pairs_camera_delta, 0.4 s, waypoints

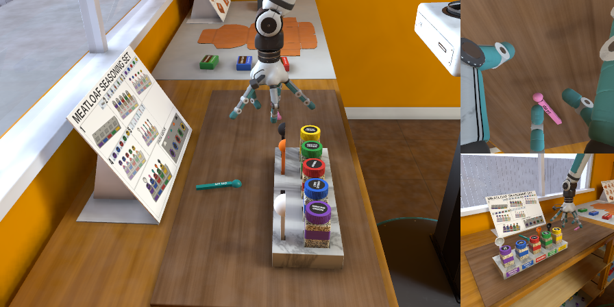R 111 -125 1296, 5 85 53, -15 -52 84, 75, tips 0 -53 147, 110 -36 132, 24 33 143, -25 34 144, -113 -37 129. Base. Camera 660, -4 -85 -53

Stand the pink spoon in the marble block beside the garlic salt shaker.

position x=+31 y=-14 z=+70 rotation rx=+0.4 ry=+2.1 rz=+1.5 grip=-30 thumb thumb_x=+0 thumb_y=+18 thumb_z=-9 index index_x=+3 index_y=-1 index_z=-3 middle middle_x=-8 middle_y=-11 middle_z=-11 ring ring_x=+8 ring_y=-11 ring_z=-11 little little_x=+1 little_y=+1 little_z=+1 | base forward=+0 left=+0 turn_left=+0.0
